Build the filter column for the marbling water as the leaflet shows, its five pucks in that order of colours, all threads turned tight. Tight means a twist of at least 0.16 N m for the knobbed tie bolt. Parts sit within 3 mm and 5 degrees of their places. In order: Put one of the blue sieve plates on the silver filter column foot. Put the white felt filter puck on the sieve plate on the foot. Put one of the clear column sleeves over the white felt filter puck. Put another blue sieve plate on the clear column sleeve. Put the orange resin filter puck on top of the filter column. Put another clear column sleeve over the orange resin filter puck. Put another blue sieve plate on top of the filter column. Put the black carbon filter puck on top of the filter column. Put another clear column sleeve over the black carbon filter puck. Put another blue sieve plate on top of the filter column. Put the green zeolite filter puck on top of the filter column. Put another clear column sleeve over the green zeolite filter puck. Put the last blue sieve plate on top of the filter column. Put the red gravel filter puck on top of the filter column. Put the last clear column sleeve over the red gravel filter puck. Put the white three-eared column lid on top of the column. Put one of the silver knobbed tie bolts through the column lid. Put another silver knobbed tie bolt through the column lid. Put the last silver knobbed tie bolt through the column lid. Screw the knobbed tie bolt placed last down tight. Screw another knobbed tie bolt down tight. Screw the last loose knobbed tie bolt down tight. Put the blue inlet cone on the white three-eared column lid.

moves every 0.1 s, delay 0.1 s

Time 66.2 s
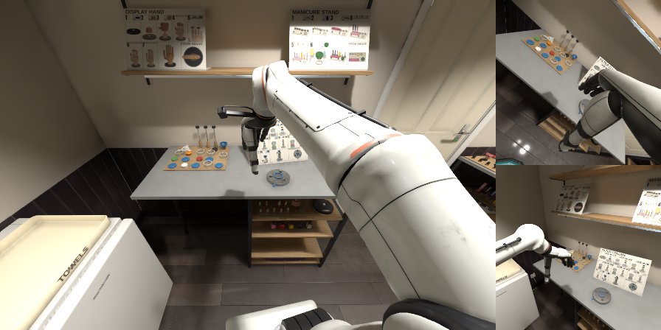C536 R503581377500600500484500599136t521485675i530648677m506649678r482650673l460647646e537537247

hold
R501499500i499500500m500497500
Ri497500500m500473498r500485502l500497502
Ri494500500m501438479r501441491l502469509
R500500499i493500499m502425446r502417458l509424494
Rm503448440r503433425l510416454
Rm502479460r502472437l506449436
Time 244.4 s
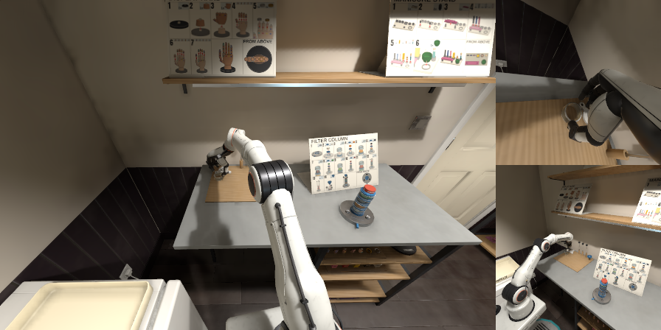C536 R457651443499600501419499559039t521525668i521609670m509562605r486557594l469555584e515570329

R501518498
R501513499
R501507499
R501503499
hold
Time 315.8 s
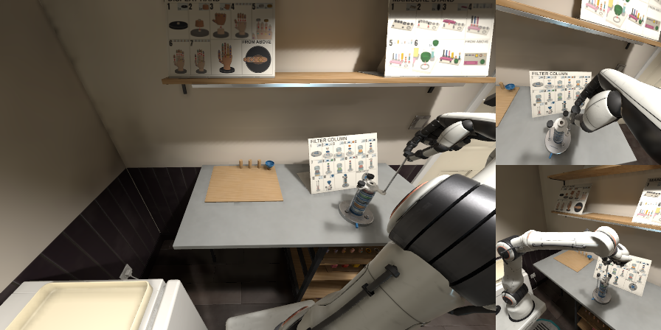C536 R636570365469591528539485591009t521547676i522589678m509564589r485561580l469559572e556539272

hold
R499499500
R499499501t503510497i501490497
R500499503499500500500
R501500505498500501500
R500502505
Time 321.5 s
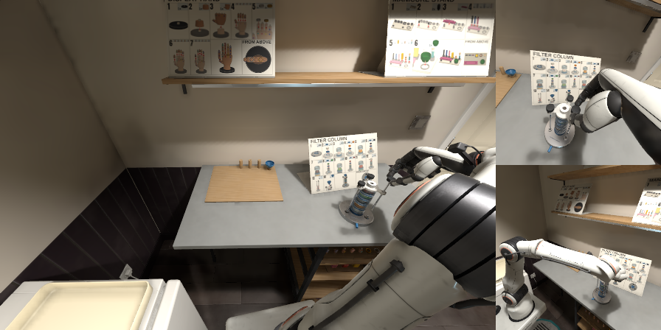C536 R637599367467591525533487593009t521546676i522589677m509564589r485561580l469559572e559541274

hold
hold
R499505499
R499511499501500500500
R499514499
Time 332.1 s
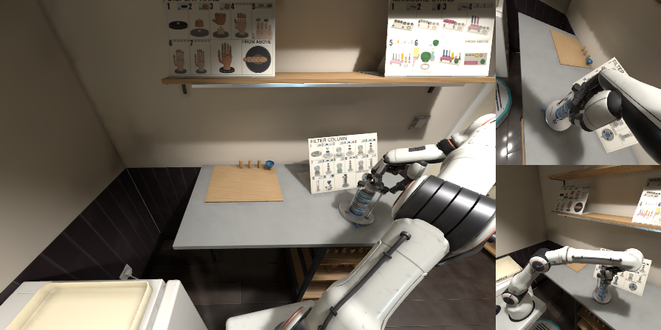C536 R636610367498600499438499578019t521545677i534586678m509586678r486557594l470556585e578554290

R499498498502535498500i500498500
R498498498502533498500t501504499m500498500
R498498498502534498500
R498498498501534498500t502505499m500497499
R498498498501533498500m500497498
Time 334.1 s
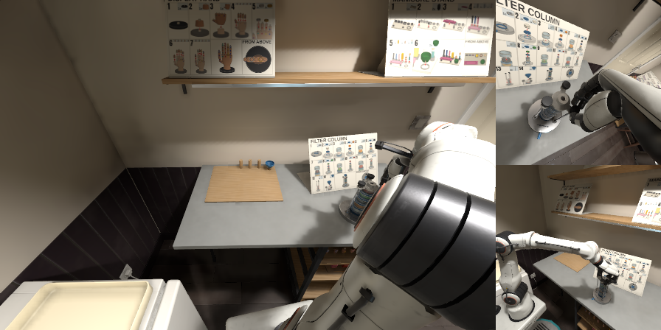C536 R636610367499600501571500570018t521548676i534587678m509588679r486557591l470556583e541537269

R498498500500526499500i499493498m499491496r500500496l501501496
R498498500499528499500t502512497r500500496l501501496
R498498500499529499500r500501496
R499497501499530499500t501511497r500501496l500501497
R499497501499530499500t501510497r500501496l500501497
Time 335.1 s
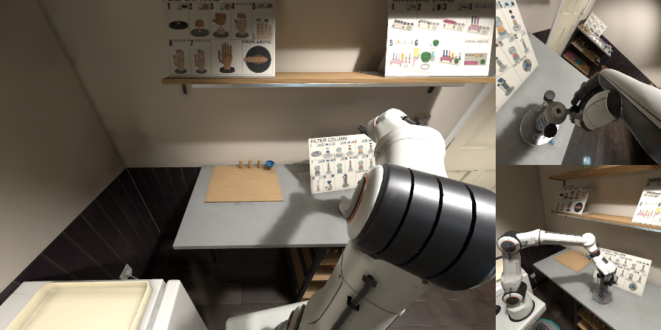C536 R636610368501600500600499505017t522548676i534586678m508587678r485560580l469559572e543538276

R499498499500500500500r500502499
R499498499500502500500t501505499i499497499
R499498500500513500500i499496499r500501500l501500501
R498498500500525500500t500504499i499497499r500500501
R498499501500532500500t500503499m500496499r500499502l501499502
R499500501500534500500m500497499r500499502l501499502
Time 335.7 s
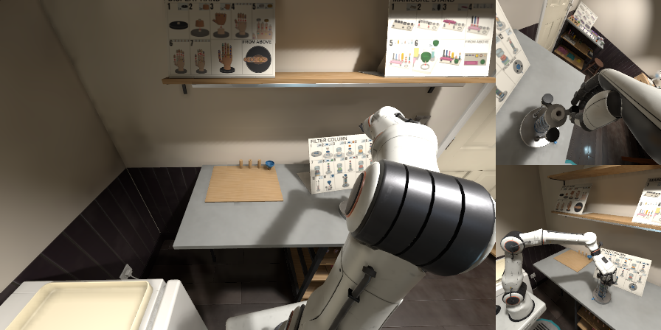C536 R636610368501600501598499480016t521549676i534587678m508586678r486561580l469559573e547540283

R499501501499534500500r500499502l501499502
R499502501499533501500t501503500i499496499m500497499
R499502501499533501500t501504499
R500502500499533501500t501503499
R499502500499533501500t500502499i500498499r500501499
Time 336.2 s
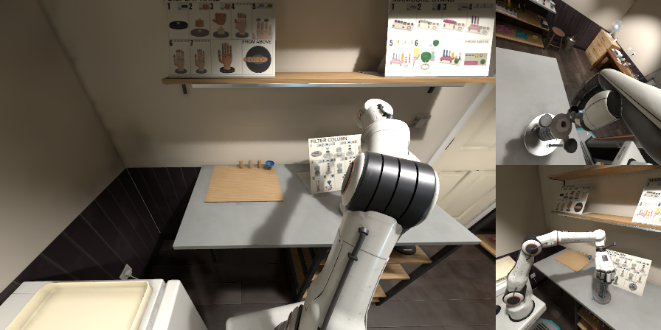C536 R636609368502600500567499426012t522551676i533584678m508585678r486559583l470558575e557549302

R499503499499530502500t500499501i500500499m500499500r499500500
R499503500499521502500t500500501i500501500r500500501l500499501
R500503500499509502500t500501500m500499500r500499502l500499502
Ri500500501
R499503499500501501500t500500499r500499502l501500502
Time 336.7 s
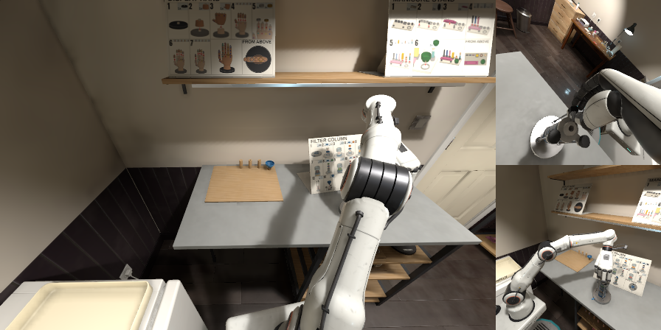C536 R636609368501600499535499406012t521551676i533583677m508585678r486559584l469557576e564558311

Ri500501501r500499502l501500502
R499503499t500499500r500499503l501499502
Rm500499500l500499502
R499498499i500501500m501500500r500501500l500501500
R500491500500499501500m500501500r500501498l500501499
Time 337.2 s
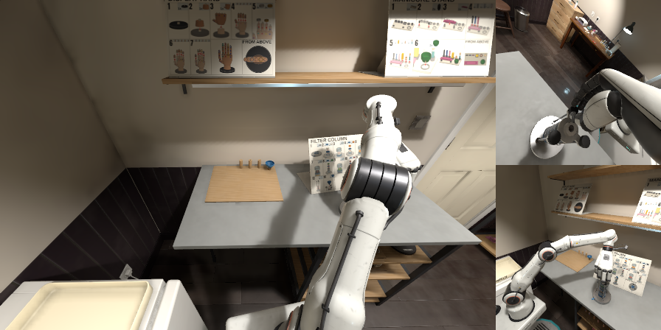C536 R636609368501600499535499406012t521550676i533582677m508584678r486558588l469556579e565558311

R500491499500492500500t500499500i500501500m500502500
R500494498500482500500i500502500l500500499
R498498498500477500500t500498500i500503500m500502500r500500503l500499502
R498498499500473500500t500497501r500498504l501498504
R498499499501468499500i500502501r500498505l501498504
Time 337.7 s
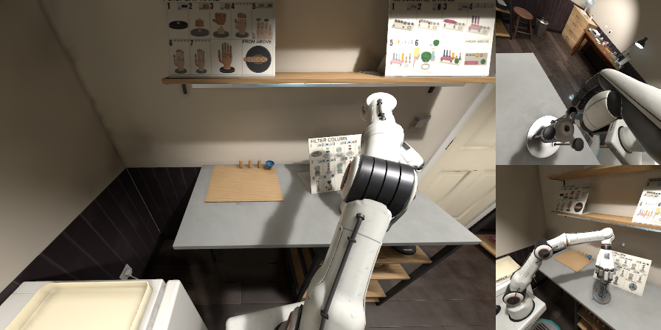C536 R636607368500600498559499419017t521548676i533586677m509587678r486558588l469556579e558550303

R498498498501464499500r500499504l501500502
R497498498501462499500l501500502
R498498498502462499500r500500502l500500502
R498499498502461500500l500500502
R498498497502461500500
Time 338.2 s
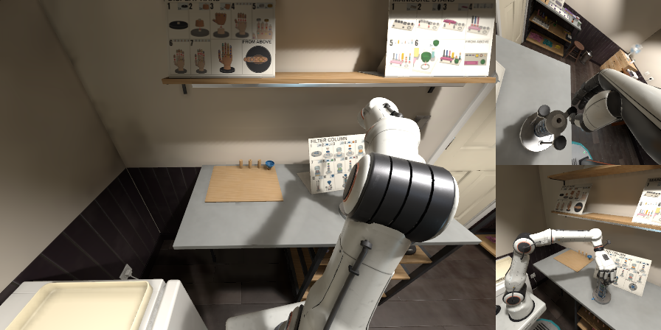C536 R636607368500600499597499475020t521546677i533587678m509587678r486557593l470555584e547539282

R499498498502462499500
R499498498502463499500
R499499498502466499500
R500499498502468500500
R501499498502471500500
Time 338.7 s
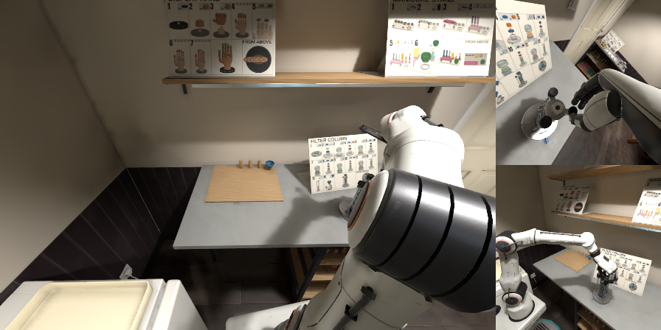C536 R635607368500600499591500542020t521546677i533587678m509587678r486557593l470555585e541537270

R501499498502473500500
R500499498501474500500
R501499498501474500500
R501499499502474500500
R501500499501473501500
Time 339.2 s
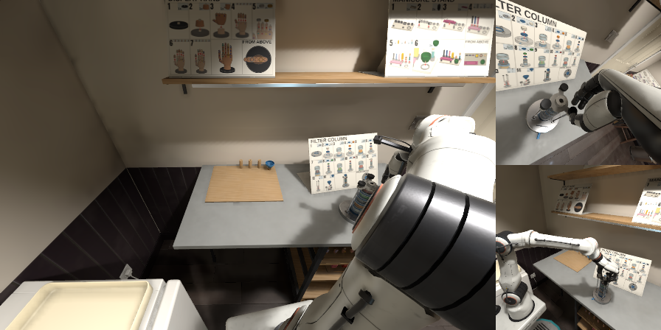C536 R636606367501600500558500581020t521546677i533587678m509587678r486557593l470555585e543537270

R501500499501472501500
R501500499501470501500
R500500499501467501500
R501500499500465501500
R501500499500464501500
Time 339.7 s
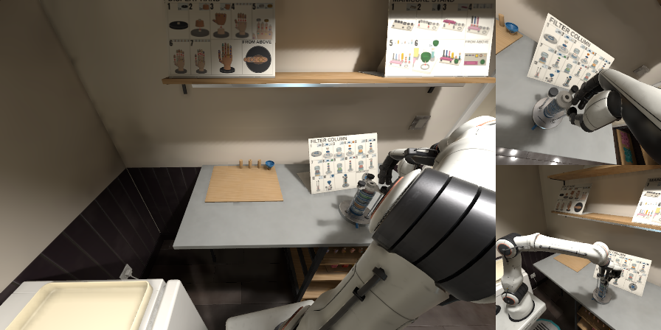C536 R636606367501600501498499600020t521546677i533587678m509587678r486557593l470555585e555540276

R501500500500462502500
R501500500499462502500
R501501500499462502500
R499500501499464502500
R499500501499466502500
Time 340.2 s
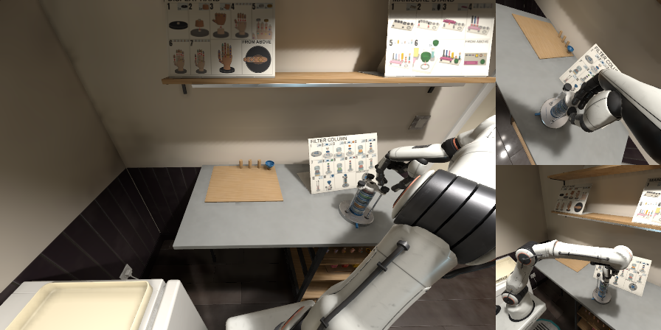C536 R637606367501600502439499579020t521546677i533587678m509587678r486557593l470555585e576552289

R499500501498471502500
R500501500498482502500
R499501500499493501500
hold
hold
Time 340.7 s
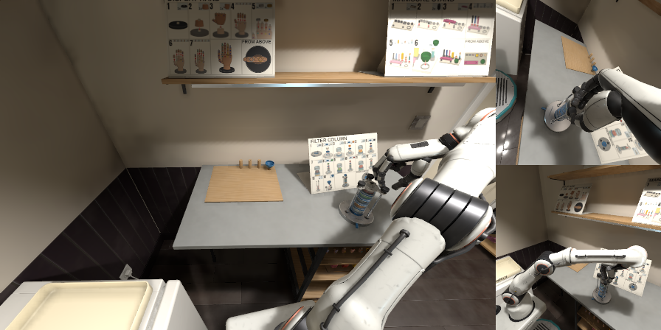C536 R637606368499600501415499552020t521546677i533587678m509587678r486557593l470555585e584561296

hold
R499506499t500501500i500499500
R499512499500502500500t501505499i500497499m500498499l501500499
R499509499500513500500t500502500i500498500m500498500l501500500
R499501498500525500500t501504499i500498500m500498500
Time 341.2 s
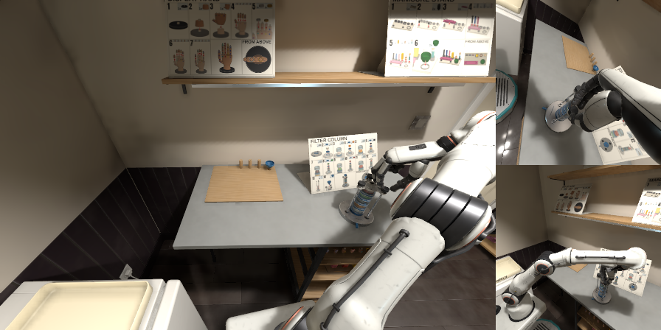C536 R637610367499600500417499555018t521547677i533586678m509587678r486557593l470555584e582559294

R498500498500532500500t501508498i500496499m500497499r499501497l500501497
R498500498501536499500t502510497r500500496l501500496
R498499498502539498500t502508498r500500496l501500496
R497499498502539498500t503507498i499497499r500500496l501501496
R497499498502538498500r500500496l500501496
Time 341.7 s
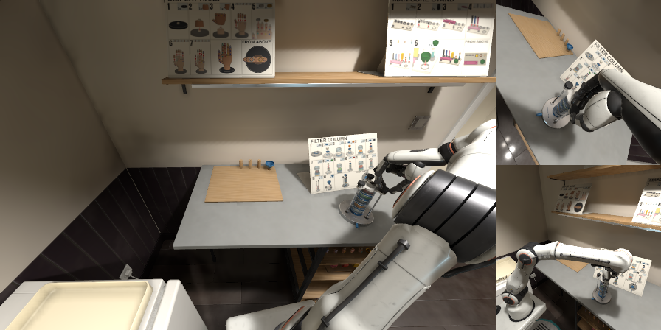C536 R636610367498600500466500594017t520548676i534586678m509587678r486557589l470556580e564544281

R497499499501538498500r500501496
R497499499501536498500t503508498r500501496l500501497
R497499499501533498500t503509498i499495498m500496498r499501496l500501497
R497499499501531498500m500495498r499501497l500501497
R497499499501529498500i499494498r499502498l500501498
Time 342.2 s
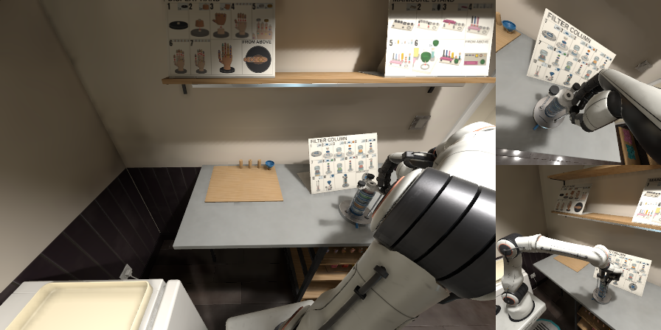C536 R636610367499600501537500593017t521548676i534586678m509587678r486558582l469558574e547538272

R498498500501527498500t503510497m500494498r500502498l500501498
R498499500500525499500i499493498r500502498
R497499500500525499500r500502498
R497499500500525499500t503510497
R497499501499526499500i498493498
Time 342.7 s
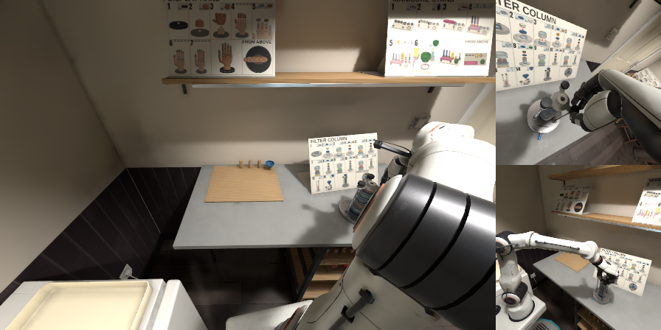C536 R636610367500600502577499564017t521549676i534586678m509587678r486561579l469559572e540536269

R498499501499528499500t503510497
R498498501499530499500
R498498501499532499500t503511497
R498499501499534499500
R499498501499537500500
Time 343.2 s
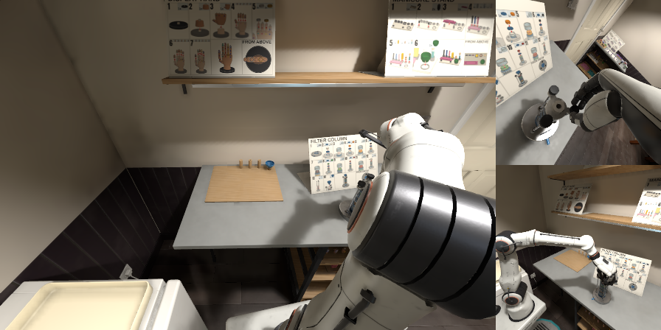C536 R636610367501600501599499512017t522549676i534587678m509587678r486561579l469559572e542537274

R499498502499539500500
R500499502499539500500
R500499501499539500500t502509498i498492498
R500499501499538500500
R500499501499539500500
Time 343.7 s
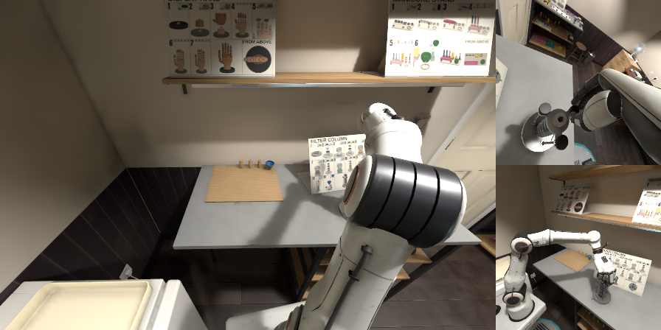C536 R636610368502600501582499443016t522549676i533586678m509585678r486561579l469559572e552544293

R500500501499538501500t501508498i499494498m500497498
R501501501499533502500t501504499i500497499m500499499
R501503500498529502500r500500501l501500501
R500500500499521501500t500501500i500501501m500499500r500500502l501500502
R499493500500511501500i500501500
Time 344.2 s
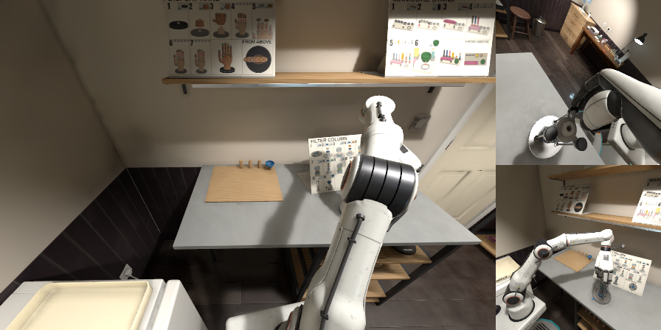C536 R636609368502600499540499408010t522552675i533582677m509585677r486561580l469559573e564557310

R499490498499497501500i500501500
R499493498499485501500t499495501i501502500m500499500r500497508l501497507
R498498498500478501500i501502501
R498499499501475500500
R498498499501470499500r500500503l500500502
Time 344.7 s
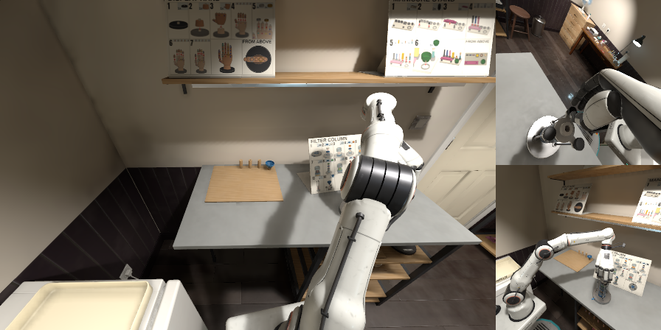C536 R636607368500600498561499421015t521549676i534585678m509585678r486558589l470556581e559551304

R498497498501466499500r500500503l500500503
R498497498501463499500r500500503
R498498498501462499500r500500503l500500502
R498498498501461500500r500499502l501500502
R498498498502462500500
